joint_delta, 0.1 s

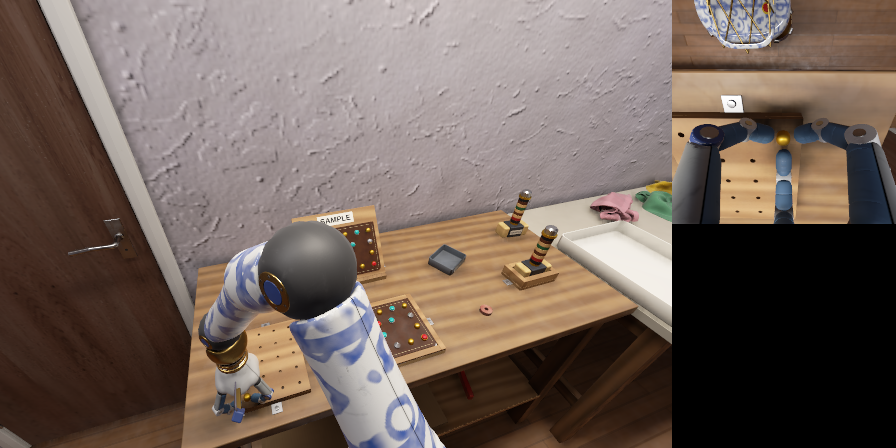R joints -22 29 11 118 -10 34 -18, 400 210 23, -1 -1 -100, 52 86 -1, 25, tips 0 -20 132, 18 10 133, -18 10 132. Torso joints 537. Base. Camera 24 124 729, 78 -26 -57, -32 -95 0

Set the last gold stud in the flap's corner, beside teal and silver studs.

R499509497500496489502492t500505500i496497500m504498500 B500500500
